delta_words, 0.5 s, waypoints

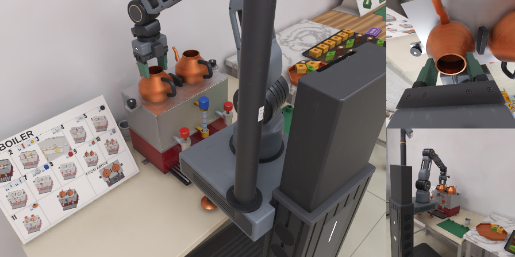R -150 520 942, 3 100 -3, 73 0 68, 60. Base. Camera 1604, -3 63 77, 100 5 0

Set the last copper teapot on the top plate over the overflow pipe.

R right 0 tipaway 0 open 15
